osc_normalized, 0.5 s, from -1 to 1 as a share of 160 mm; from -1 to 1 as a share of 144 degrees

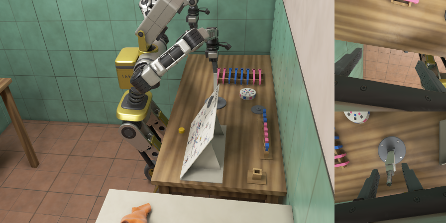R 372 148 236, 10 1 -100, -3 -100 -1, 46. L 228 464 310, 0 0 -100, -9 -100 0, 110. Base. Camera 437 -1565 1165, -17 80 -58, 99 15 -8

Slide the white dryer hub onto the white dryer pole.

[-0.026, -0.153, 0.442, 0.000, 0.000, 0.000, 0.16, 0.501, -0.342, -0.378, 0.001, 0.000, -0.137, -1.00, 0.000, 0.000, 0.000]
